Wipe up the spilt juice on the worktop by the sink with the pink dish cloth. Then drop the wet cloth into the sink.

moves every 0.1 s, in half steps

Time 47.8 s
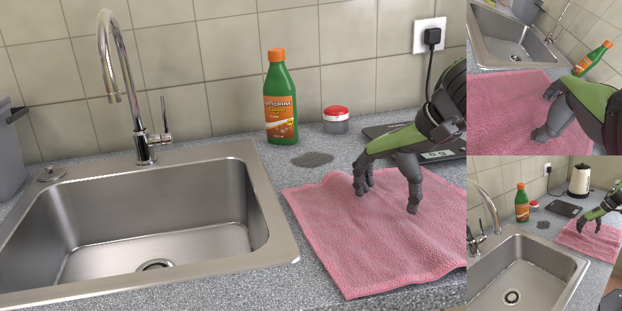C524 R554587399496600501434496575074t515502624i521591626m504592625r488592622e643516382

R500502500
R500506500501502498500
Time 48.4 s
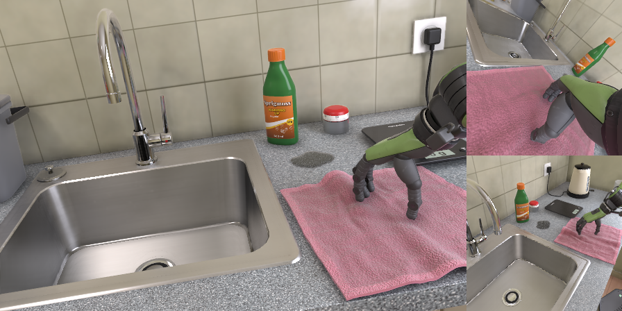C524 R554589399497600501435498576074t515502624i521591626m504592625r488592622e643520379

R500510500500502497500
R498510499500502497500
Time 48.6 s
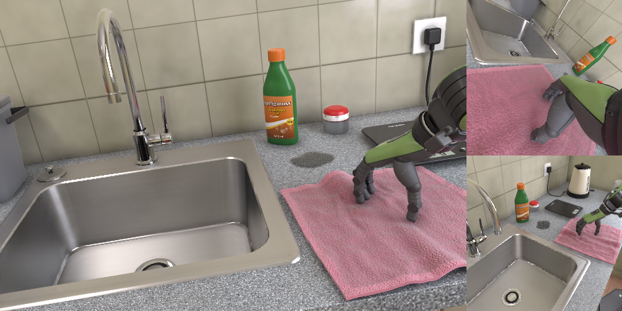C524 R554591399499600501435499576074t515502624i521591626m504592625r488592622e642521377

R498510499501502496500
R498512499501502496500
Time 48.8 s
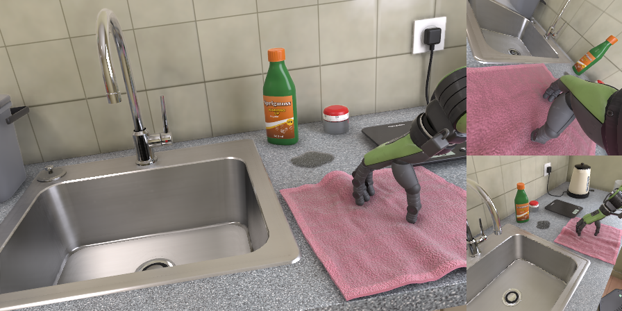C524 R554591399500600501436499577074t514502624i521591626m504592625r488592622e641523376

R500500500500500500500
R502500501500500500500
